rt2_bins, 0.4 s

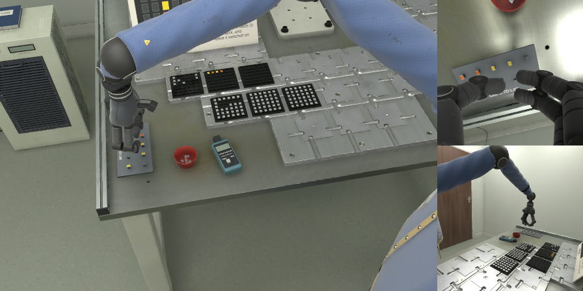R 881 130 79, -1 0 -100, -41 91 0, 13, tips 0 -18 159, 15 17 160, -15 17 160. Base. Camera 195 644 1046, 39 -50 -77, -82 -58 -3

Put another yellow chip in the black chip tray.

0 128 163 109 128 129 147 234 128 128 128 128 128 128 128 128 128 128 128 128
